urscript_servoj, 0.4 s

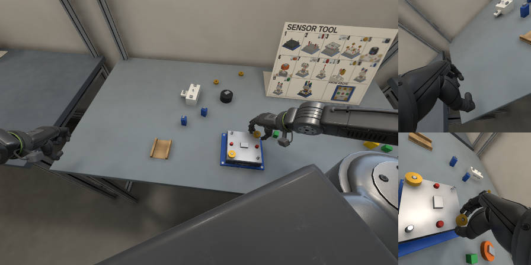R joints 83 105 -118 133 48 -29 28, 334 -354 64, -1 0 -100, 95 31 -1, 31, tips 12 18 104, 20 62 105, 5 61 105, -9 35 48, -19 35 44. L joints 106 70 -124 118 63 -38 38, 491 256 132, 0 0 -100, -92 40 0, 20, tips 14 -17 90, 14 -62 92, 5 -36 62, -8 -34 55, -18 -32 50. Torso joints 748. Base. Head -23 57. Camera 116 -27 584, 50 -21 -84, -39 -92 0
servoj([1.4468, 1.8261, -2.0566, 2.3138, 0.8395, -0.5120, 0.4884]) # right
rq_move(156) # right
set_thumb([0.012, 0.018, 0.104]) # right
set_index([0.020, 0.062, 0.105]) # right
set_middle([0.005, 0.061, 0.105]) # right
set_ring([-0.009, 0.035, 0.048]) # right
set_little([-0.019, 0.035, 0.044]) # right
servoj([1.8460, 1.2144, -2.1617, 2.0596, 1.0913, -0.6688, 0.6651]) # left
rq_move(193) # left
set_thumb([0.014, -0.017, 0.090]) # left
set_index([0.014, -0.062, 0.092]) # left
set_middle([0.005, -0.036, 0.062]) # left
set_ring([-0.008, -0.034, 0.055]) # left
set_little([-0.018, -0.032, 0.050]) # left
set_torso([0.748])
set_base([0.000, 0.000, 0.0000])
set_head([-0.3986, 0.9983])

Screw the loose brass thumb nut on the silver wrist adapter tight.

servoj([1.3241, 1.7472, -1.8723, 2.1048, 1.8868, -0.5836, -0.9319]) # right
rq_move(147) # right
set_thumb([0.012, 0.016, 0.104]) # right
set_index([0.020, 0.063, 0.105]) # right
set_middle([0.005, 0.063, 0.105]) # right
set_ring([-0.009, 0.034, 0.054]) # right
set_little([-0.018, 0.033, 0.049]) # right
servoj([1.8494, 1.2154, -2.1609, 2.0609, 1.0957, -0.6717, 0.6623]) # left
rq_move(191) # left
set_thumb([0.014, -0.016, 0.091]) # left
set_index([0.015, -0.062, 0.091]) # left
set_ring([-0.009, -0.034, 0.055]) # left
set_little([-0.017, -0.032, 0.049]) # left
set_torso([0.746])
